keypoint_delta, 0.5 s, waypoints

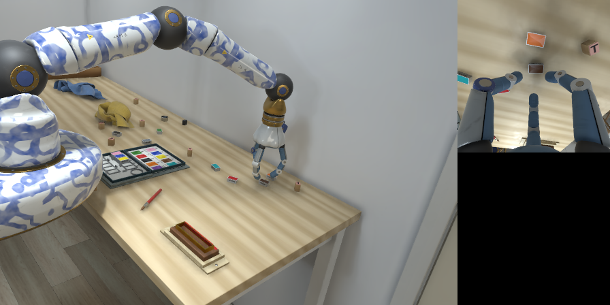R 159 469 971, -1 100 -1, 46 0 -89, 44, tips 0 -30 147, 26 15 147, -26 15 146. Base. Camera 517, 5 40 92, 99 -12 0

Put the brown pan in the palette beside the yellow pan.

R505524500503500495498499503t500501500i499499500m500500500 B500500500
